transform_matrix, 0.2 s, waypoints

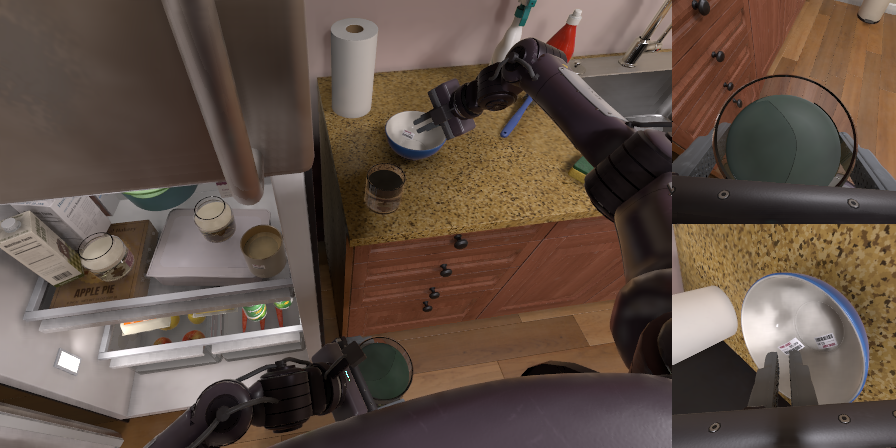R 705 -445 282, 58 28 -76, -75 -18 -64, 10. L 251 -153 170, 6 -76 -65, -100 -8 0, 103. Camera 128 -27 818, 56 -20 -81, -34 -94 0
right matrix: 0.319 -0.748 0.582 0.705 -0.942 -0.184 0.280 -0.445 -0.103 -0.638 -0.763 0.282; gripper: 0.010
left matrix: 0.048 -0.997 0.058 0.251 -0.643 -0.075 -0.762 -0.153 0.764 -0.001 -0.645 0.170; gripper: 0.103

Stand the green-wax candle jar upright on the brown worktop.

right matrix: 0.319 -0.745 0.586 0.703 -0.942 -0.181 0.282 -0.447 -0.104 -0.641 -0.760 0.282; gripper: 0.008
left matrix: 0.047 -0.997 0.059 0.249 -0.642 -0.075 -0.763 -0.153 0.766 -0.002 -0.643 0.172; gripper: 0.093
